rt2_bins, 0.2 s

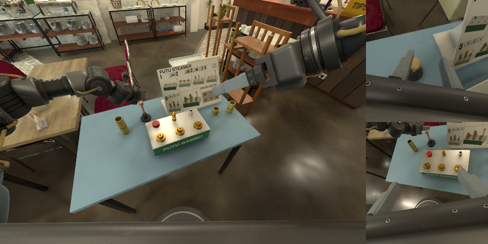R 383 -117 481, 45 58 -68, 68 -71 -16, 110. L 695 225 198, 74 -11 -66, -15 -99 0, 49. Base. Camera 127 0 645, 65 -1 -76, -1 -100 0

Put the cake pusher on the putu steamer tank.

0 128 128 128 128 128 128 0 132 137 114 128 127 136 142 128 128 128
